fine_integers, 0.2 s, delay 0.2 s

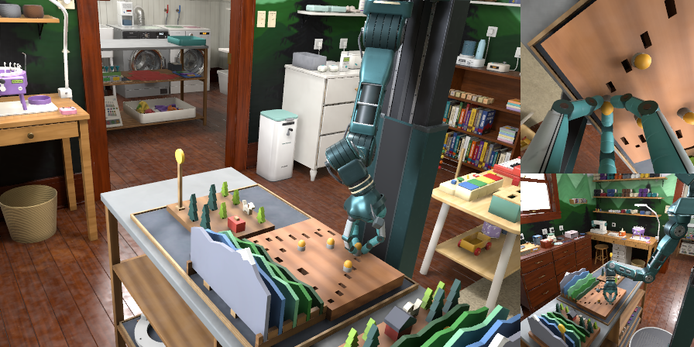R 364 262 62, -1 0 -100, 51 -86 0, 13, tips 0 -15 151, 12 7 151, -13 7 152. Base. Camera 1149 875 645, -56 -74 -39, -81 58 6
36388,26237,6176,-30288,-8313,197,1287,0,-1508,15118,1246,719,15126,-1276,737,15151,0,0,0

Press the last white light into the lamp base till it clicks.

36392,26253,4930,-30296,-8313,199,2514,0,1313,13250,-2136,-1270,12239,2201,-1271,12135,16,0,4
